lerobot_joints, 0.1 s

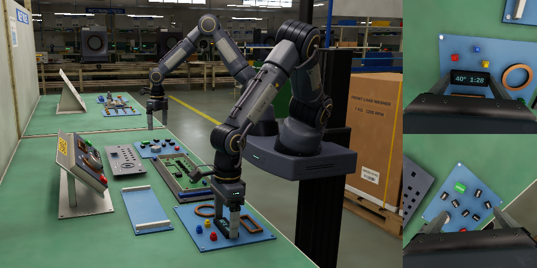R joints 12 29 -17 96 -13 47 27, 446 -403 919, 0 0 -100, -70 -71 0, 110. L joints 29 39 -1 91 -25 42 -12, 453 437 844, 0 0 -100, 1 -100 0, 89. Torso joints 538. Base. Camera 795 1245 1302, -31 -92 -24, -95 32 1
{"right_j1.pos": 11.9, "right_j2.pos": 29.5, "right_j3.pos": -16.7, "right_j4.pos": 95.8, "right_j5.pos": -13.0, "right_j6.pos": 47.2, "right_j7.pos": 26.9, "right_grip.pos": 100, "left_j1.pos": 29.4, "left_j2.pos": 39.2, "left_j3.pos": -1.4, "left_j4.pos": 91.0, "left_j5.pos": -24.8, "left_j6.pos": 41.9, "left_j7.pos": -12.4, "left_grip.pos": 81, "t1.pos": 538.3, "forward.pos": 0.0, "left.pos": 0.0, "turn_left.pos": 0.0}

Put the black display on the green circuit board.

{"right_j1.pos": 11.9, "right_j2.pos": 29.5, "right_j3.pos": -16.7, "right_j4.pos": 95.8, "right_j5.pos": -13.0, "right_j6.pos": 47.2, "right_j7.pos": 26.8, "right_grip.pos": 100, "left_j1.pos": 28.9, "left_j2.pos": 38.1, "left_j3.pos": -1.3, "left_j4.pos": 91.3, "left_j5.pos": -24.7, "left_j6.pos": 42.7, "left_j7.pos": -12.2, "left_grip.pos": 73, "t1.pos": 538.3, "forward.pos": -0.2, "left.pos": -0.2, "turn_left.pos": 0.0}
